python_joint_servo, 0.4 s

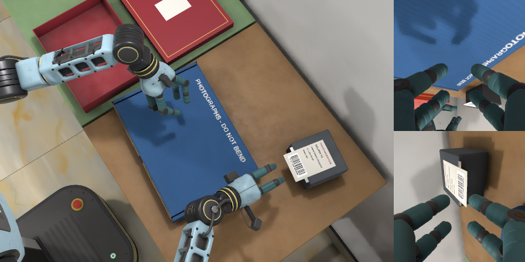R joints 28 49 -53 94 -11 -43 -97, 623 -294 125, 88 -10 -46, -45 14 -88, 20, tips 19 -18 131, 19 18 131, -19 17 131, -19 -18 131. L joints 34 3 -27 79 40 -84 -132, 550 -6 144, 16 -51 -85, 95 31 0, 25, tips 19 21 131, 19 -21 131, -19 -20 131, -19 20 131. Torso joints 789. Base. Camera 331 -358 1221, 19 23 -95, 79 -61 1
right.servo_j([0.486, 0.851, -0.933, 1.641, -0.188, -0.750, -1.689])
right.gripper.move(0.020)
right.move_thumb(0.019, -0.018, 0.131)
right.move_index(0.019, 0.018, 0.131)
right.move_middle(-0.019, 0.017, 0.131)
right.move_ring(-0.019, -0.018, 0.131)
left.servo_j([0.588, 0.054, -0.479, 1.385, 0.700, -1.468, -2.301])
left.gripper.move(0.025)
left.move_thumb(0.019, 0.021, 0.131)
left.move_index(0.019, -0.021, 0.131)
left.move_middle(-0.019, -0.020, 0.131)
left.move_ring(-0.019, 0.020, 0.131)
torso.move(0.789)
base.move(0.000, 0.000, 0.000)

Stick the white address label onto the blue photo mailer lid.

right.servo_j([0.464, 0.885, -0.943, 1.632, -0.281, -0.679, -1.690])
right.move_thumb(0.019, -0.019, 0.131)
right.move_index(0.019, 0.019, 0.131)
right.move_middle(-0.019, 0.018, 0.131)
left.servo_j([0.589, 0.054, -0.479, 1.385, 0.700, -1.468, -2.301])
left.move_thumb(0.019, 0.020, 0.130)
